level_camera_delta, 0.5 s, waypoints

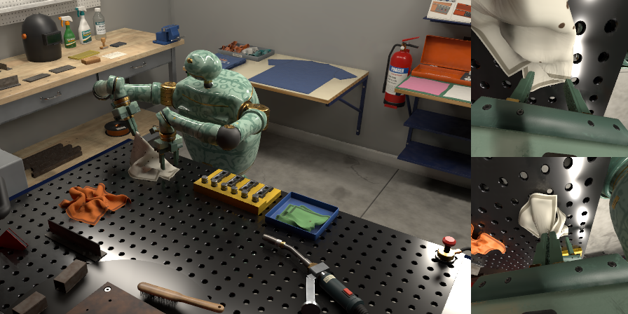R -417 880 1883, 35 91 -24, 56 0 83, 3. L -266 987 1798, -1 100 0, 77 1 64, 54. Base. Camera 1026, 0 47 88, 100 -1 0

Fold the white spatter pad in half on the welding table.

R500500500500500500504 L496490503501499500500 B500500500
